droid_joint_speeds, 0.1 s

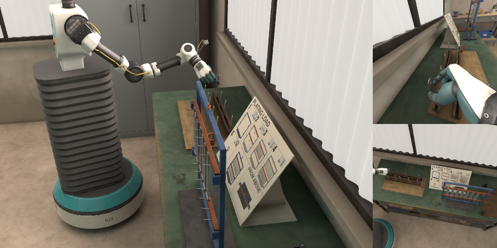R joints 42 1 63 -48 -78 121, 654 -380 907, 63 -21 -75, -29 -96 2, 9, tips 15 30 124, 15 64 125, 7 43 73, -10 40 65, -21 40 59. Torso joints 315. Base. Camera -160 -2008 1681, 32 81 -49, 93 -38 -3

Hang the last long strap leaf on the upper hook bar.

[0.00, 0.00, 0.00, 0.00, 0.00, 0.00, 1.00, 0.009, 0.013, -0.002, 0.008, -0.013, -0.003, 0.001, 0.001, -0.018, 0.000, -0.001, -0.027, 0.000, 0.000, 0.000, 0.000, 0.000, 0.000, 0.00]
